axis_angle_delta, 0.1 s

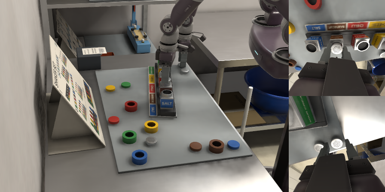R 419 -230 38, 1 -1 -100, 10 -99 1, 54. L 497 99 117, 1 0 -100, -17 -99 -1, 37. Base. Camera 518 1411 796, 4 -86 -51, -100 -6 2

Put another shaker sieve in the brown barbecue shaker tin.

right position: 0.0 0.0 -0.6
left position: 0.0 0.0 -0.4; rotation: -0.29 -0.75 -0.59 0.1; gripper: 2.8
